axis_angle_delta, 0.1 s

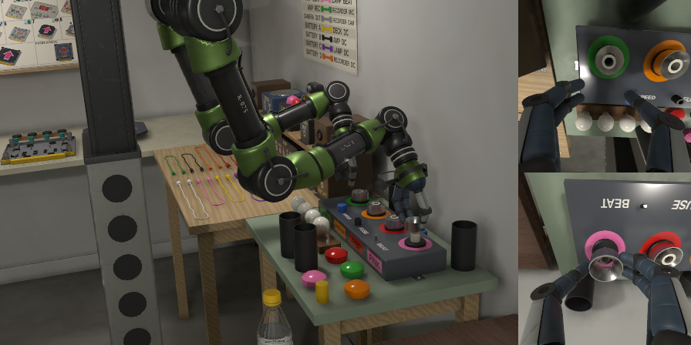R 560 -169 118, 12 1 -99, -11 99 0, 40, tips 0 -29 145, 12 28 146, -12 29 147. L 527 167 128, 0 0 -100, -3 -100 0, 57, tips 0 37 146, 12 -36 146, -12 -36 147. Base. Camera -149 -1471 713, 24 92 -30, 96 -27 -6

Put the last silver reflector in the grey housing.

right position: 0.1 -0.1 -0.2; gripper: 2.5; thumb: 0.0 0.9 -0.2; index: 0.0 -0.7 -0.1; middle: 0.0 -0.7 -0.2
left position: 0.0 0.0 0.0; gripper: 5.7; thumb: 0.0 0.0 0.0; index: 0.0 0.0 0.0; middle: 0.0 0.0 0.0
base: 0.0 0.0 0.0
